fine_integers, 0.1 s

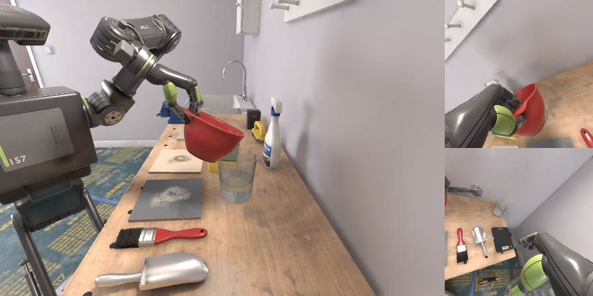R 355 -57 426, 0 0 -100, 100 0 0, 96, tips 15 -12 123, 21 106 124, 4 106 125, -13 107 122, -28 104 102. L 436 275 283, 12 16 -98, -45 -87 -19, 0, tips 16 -39 124, 23 -56 126, 4 -51 124, -12 -54 121, -27 -62 109. Camera 851 -41 441, -63 65 -42, 72 69 0
35526,-5730,42594,22217,22210,-36,9600,1494,-1202,12307,2112,10563,12425,394,10632,12533,-1255,10667,12163,-2815,10435,10223,43638,27513,28298,-28750,7031,-1132,0,1623,-3921,12379,2275,-5642,12551,370,-5123,12367,-1239,-5351,12065,-2674,-6181,10889

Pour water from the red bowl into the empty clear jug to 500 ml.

35501,-5738,42598,22217,22209,-16,9600,1492,-1200,12307,2112,10562,12425,393,10631,12533,-1256,10666,12164,-2816,10434,10224,43632,27521,28374,-28702,7019,-1122,0,1810,-6443,11266,2054,-4157,11964,403,-4811,12200,-1246,-5060,11963,-2713,-5955,10843
